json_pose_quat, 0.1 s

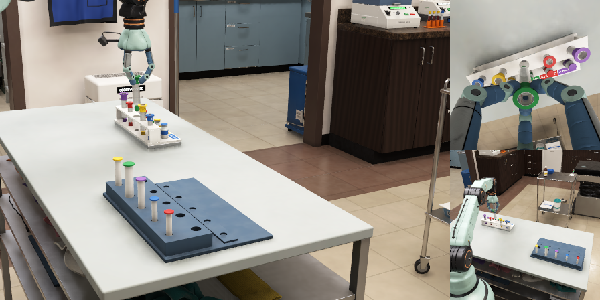R 641 215 171, 1 2 -100, 75 66 2, 16, tips 0 -16 145, 14 8 145, -13 8 145. Base. Camera 16 -1487 540, 46 84 -31, 88 -47 2
{"arm": {"position": [0.641, 0.215, 0.171], "rotation": [0.001, 0.410, 0.912, 0.009], "gripper": 0.016, "thumb": [0.000, -0.016, 0.145], "index": [0.014, 0.008, 0.145], "middle": [-0.013, 0.008, 0.145]}, "base": [0.000, 0.000, 0.000]}

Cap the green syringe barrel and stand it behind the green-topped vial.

{"arm": {"position": [0.642, 0.215, 0.165], "rotation": [-0.002, 0.410, 0.912, 0.012], "gripper": 0.001, "thumb": [0.000, -0.003, 0.139], "index": [0.000, -0.001, 0.137], "middle": [0.001, -0.001, 0.136]}}
